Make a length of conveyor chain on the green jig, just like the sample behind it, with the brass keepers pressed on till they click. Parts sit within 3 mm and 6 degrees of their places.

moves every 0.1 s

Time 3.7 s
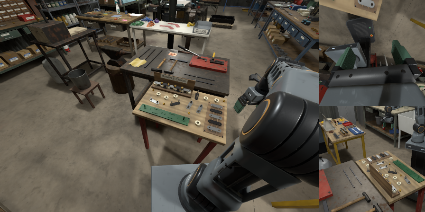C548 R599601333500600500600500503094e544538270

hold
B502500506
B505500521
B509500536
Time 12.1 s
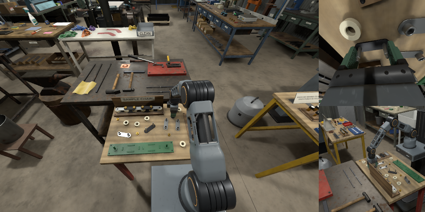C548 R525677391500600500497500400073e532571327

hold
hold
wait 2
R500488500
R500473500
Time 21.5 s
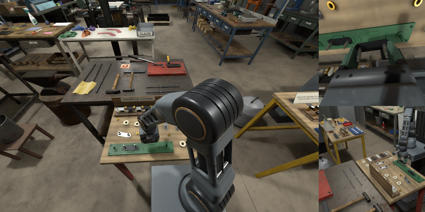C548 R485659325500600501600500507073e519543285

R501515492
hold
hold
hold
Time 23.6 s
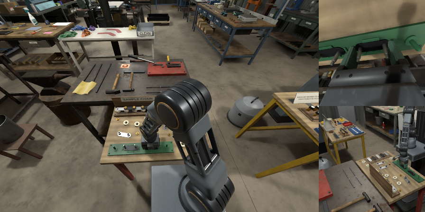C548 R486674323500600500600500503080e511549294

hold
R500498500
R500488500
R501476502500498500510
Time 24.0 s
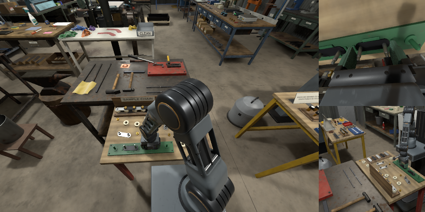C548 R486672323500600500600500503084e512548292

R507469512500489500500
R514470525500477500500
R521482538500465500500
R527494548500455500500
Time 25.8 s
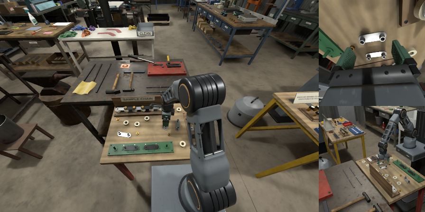C548 R511665366500600500513500599094e526554309

R501517500
R501527501
R500530500
R500524500
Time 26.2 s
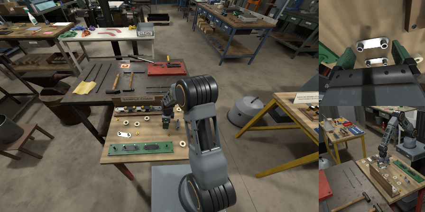C548 R511675366500600500514500599094e524559315

R500514500
R500506500
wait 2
R500500500500500500475
hold
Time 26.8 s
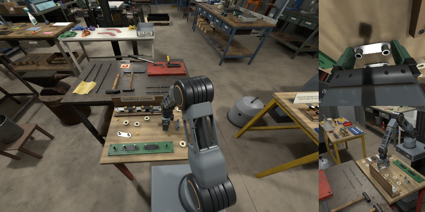C548 R511679366500600500514500599094e524561317

hold
hold
hold
hold
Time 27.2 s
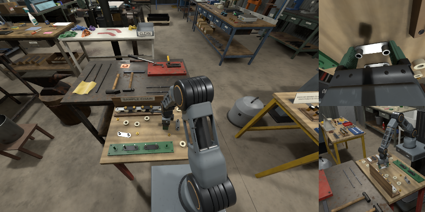C548 R511679366500600500514500599080e524561317

hold
hold
R500488500
R500474499
R499459499
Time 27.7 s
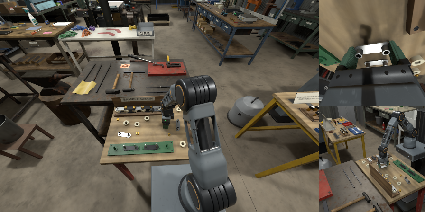C548 R511674366500600500514500599079e525558314

R495450497499502500500
R479459487499512500500
R461476476500522499500
R450490469500527499500
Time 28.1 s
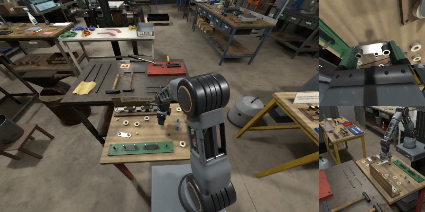C548 R502657361500600500530500595079e523550302

R447497467500529500500
R447500466500530501500
R446500466500530501500
R446500465500531500500
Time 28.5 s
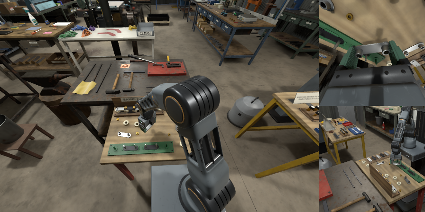C548 R479656347500600500568499573079e514549296

R446500465500531500500
R446500466500530501500
R446501466500530501500
R445501466500530501500
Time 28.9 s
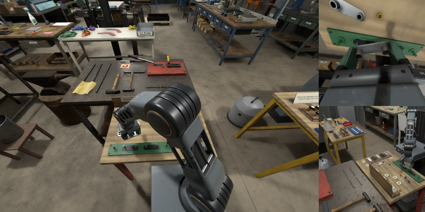C548 R455656332501600500594499535079e504551291

R449502468500528500500
R463508477500520500500
R479514487500511501500
R491511495499505501500
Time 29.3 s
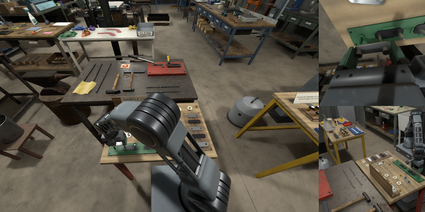C548 R439660322501600500600499505079e495555288

hold
hold
hold
hold
hold
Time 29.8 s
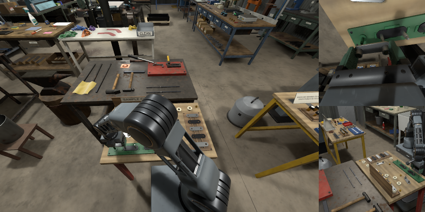C548 R438661321500600500600500504079e494556288

hold
R500506500
R500512500
R500515501
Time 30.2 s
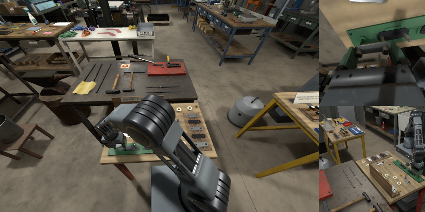C548 R438664321501600499600499504079e493557289

R501515500
R500518500
R500521500
R500520501
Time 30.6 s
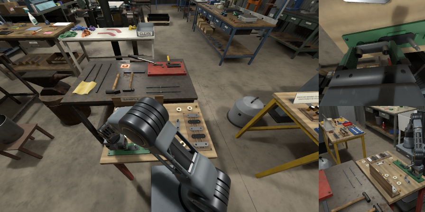C548 R438673321501600499600499504079e489561291

R500514501
R500507501
R500502501500501500500
hold
hold
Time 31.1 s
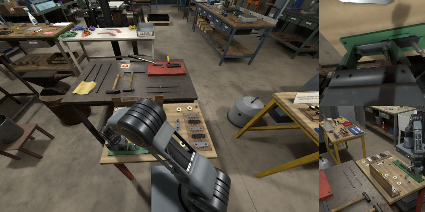C548 R438675321500600499600500504079e488563292

R500501501500500499514
R500501501500500499511
hold
hold
hold
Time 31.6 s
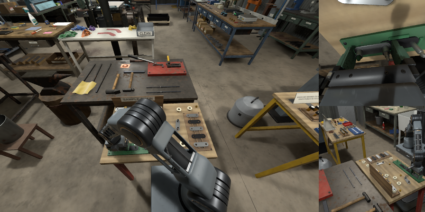C548 R438676322501600499600499504090e488563292

hold
R500493500
R500482500
R500471507500502500503
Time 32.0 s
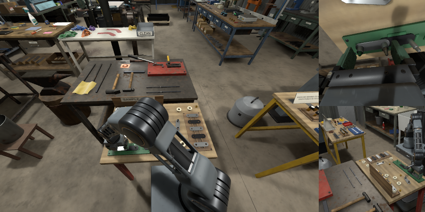C548 R438670322501600500600499503090e489562291

R501465519500505500500
R501471536500509500500
R501486553500514500500
R501502552500513500500
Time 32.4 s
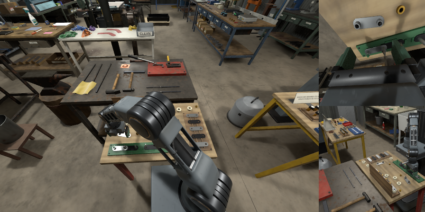C548 R439661340500600499599500487093e493560296

R501513535501509500500
R501513516
R500507506501501501500
hold
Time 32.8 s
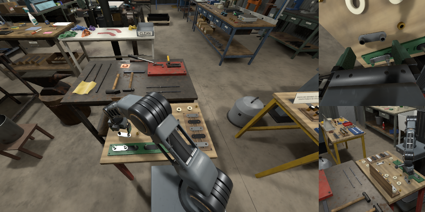C548 R439665346500600500598500482093e492566301

R501500499500500500500
hold
hold
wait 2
R500508500
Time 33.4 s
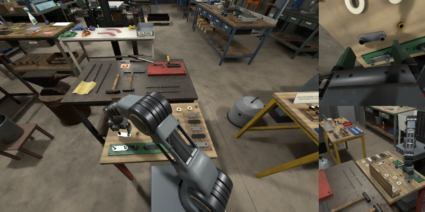C548 R439665346500600500598500482093e492566301

R500517499
R499526499
R500530499
R500524500
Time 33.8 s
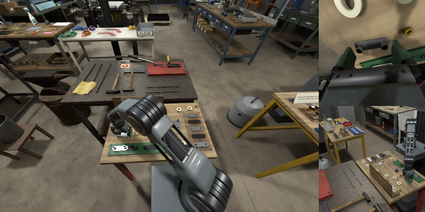C548 R439677346500600500598500482093e489571304

R500514500
R500506500
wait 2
R500499500500500500475
hold
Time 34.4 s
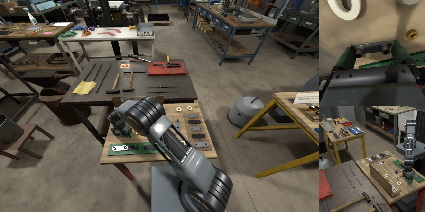C548 R439679346500600500598500482093e488573305

R500500500
hold
hold
hold
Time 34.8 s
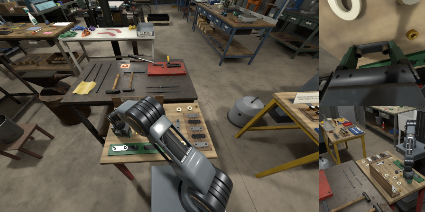C548 R439679346500600500598500482079e488573305

hold
hold
R500490500
R500477500
R501461500
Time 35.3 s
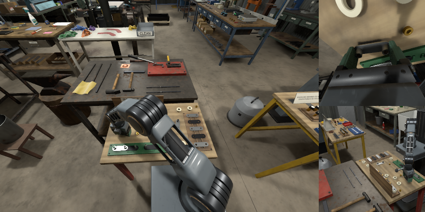C548 R439672346500600500598500482079e489570303

R503453498
R516459488500497500500
R531471477500493500500
R541485470500492500500
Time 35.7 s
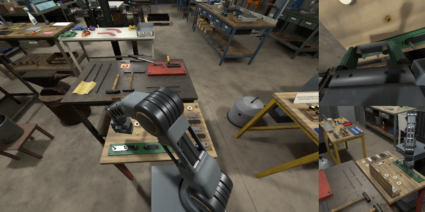C548 R448657339499600501599501489079e498557296

R546495466499491499500
R548500465499491499500
R546502467500491500500
R533508476500494500500
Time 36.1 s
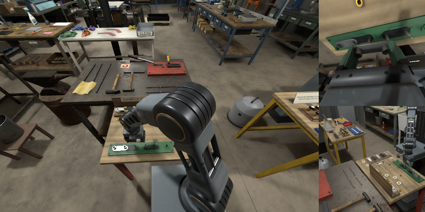C548 R467657324499600501600501502079e510546287

R517513487500497499500
R506510496
hold
hold
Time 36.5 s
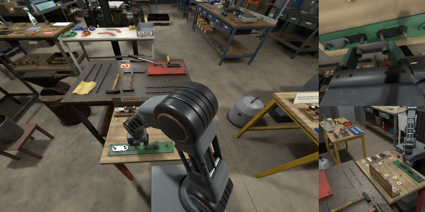C548 R470660322500600500600500503079e511546286

hold
hold
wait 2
R500506500
R500513500
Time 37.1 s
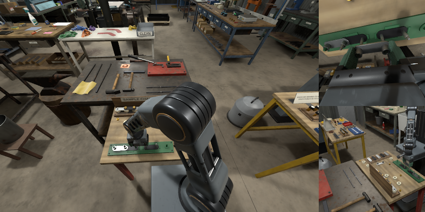C548 R470662322500600500600500503079e510546287

R500515500
R500515500
R500518500
R500521500
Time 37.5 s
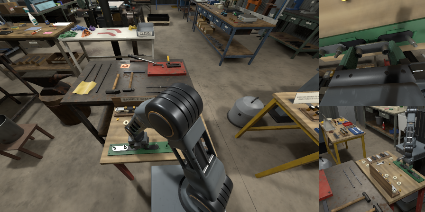C548 R470670322500600500600500503079e506549290

R500519500
R500514500
R500507500
hold
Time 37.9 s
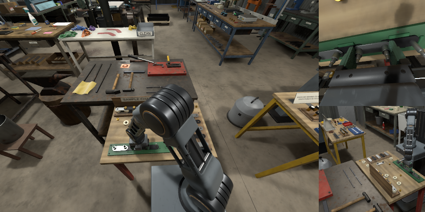C548 R470675322500600500600500503079e502553293

hold
R500501500500500500514
R500501500500500500511
hold
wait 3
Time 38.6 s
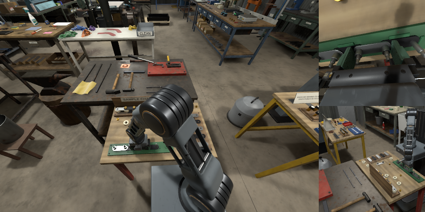C548 R470676322500600500600500503090e502553293

R501494500
R500484500
R505472503500497500503
R512464509500492500500
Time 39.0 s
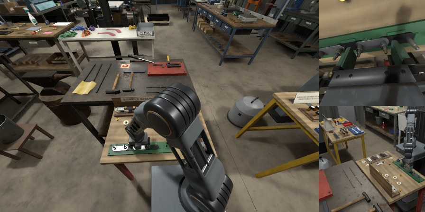C548 R471669323500600500600500505090e507549290

R525469518500484500500
R540485527499474500500
R548497533499468500500
R550501535500467500500
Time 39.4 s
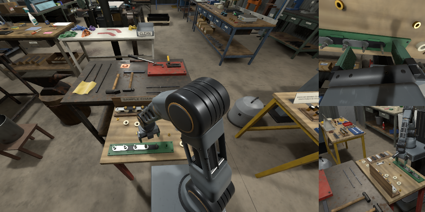C548 R486661333499600500592501539093e518545290

R550501534500467499500
R550501534500467499500
R550501535501467500500
R551501535501467500500
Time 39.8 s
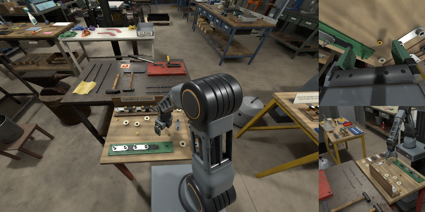C548 R508661348499600500562501578093e526546296

R551501534500467499500
R550501534500468499500
R541505528500473499500
R526512518500483499500
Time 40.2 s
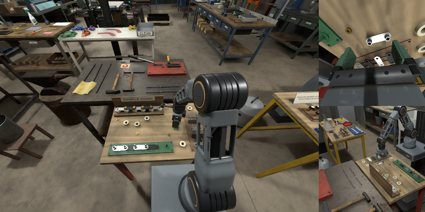C548 R529661362500600499521501598093e534549304

R512513509501492500500
hold
R501502501
R500501500500500499500
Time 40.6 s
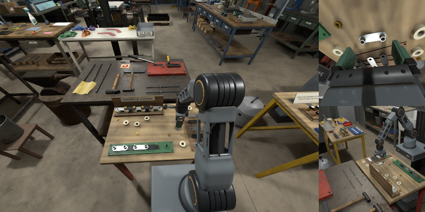C548 R532665364500600500514500599093e535551308

hold
R500500500
hold
hold
R501508500
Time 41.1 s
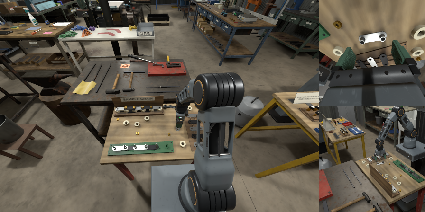C548 R532665364500600500514500599093e535551308

R501517500
R501526501
R501530500
R501524499
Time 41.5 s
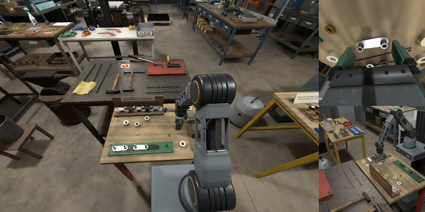C548 R532675364500600500514500599093e535557314

R500514500
R500506500
hold
hold
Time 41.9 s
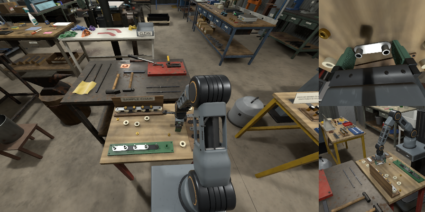C548 R533679364500600500514500599093e535559317

R500500500500500500475
hold
hold
hold
hold
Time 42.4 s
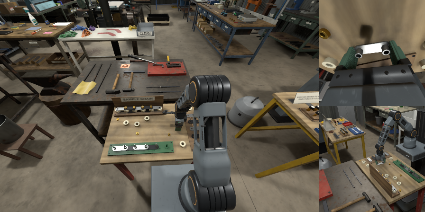C548 R532679364500600500514500599080e535559317

hold
hold
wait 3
R500488500
R500475500
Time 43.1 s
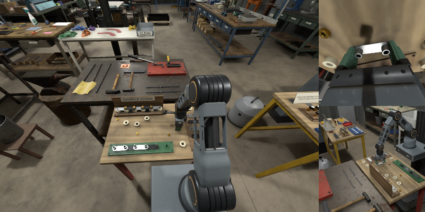C548 R532677364500600500514500599079e535558315

R499459499
R497451496500502500500
R488459484500515500500
R478474471500530500500
